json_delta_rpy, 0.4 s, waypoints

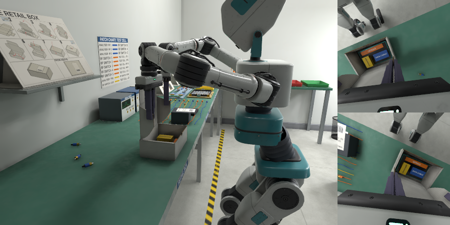R 473 -3 190, 0 0 -100, -26 97 0, 2. L 468 240 189, 0 0 -100, 21 98 0, 5. Base. Camera 134 1122 461, 27 -93 -26, -96 -28 -1

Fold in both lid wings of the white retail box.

{"right": {"position": {"x": -0.6, "y": -0.6, "z": -0.3}, "grip": 0.31}, "left": {"position": {"x": -0.1, "y": -0.1, "z": 0.0}, "rotation": {"roll": 0.0, "pitch": 0.0, "yaw": -0.5}, "grip": 0.55}}
